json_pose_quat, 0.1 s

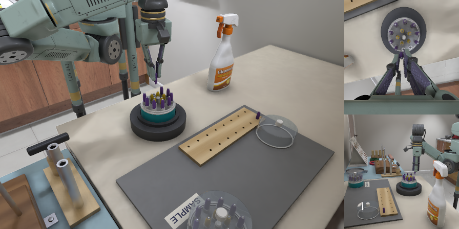R 490 109 162, 0 0 -100, 0 -100 0, 9. Base. Camera 1065 -94 456, -73 34 -60, 40 92 2
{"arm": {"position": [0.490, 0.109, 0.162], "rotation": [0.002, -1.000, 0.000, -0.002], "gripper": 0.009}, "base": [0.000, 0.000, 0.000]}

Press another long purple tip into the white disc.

{"arm": {"position": [0.487, 0.103, 0.140], "rotation": [0.000, -1.000, -0.005, -0.001], "gripper": 0.000}}
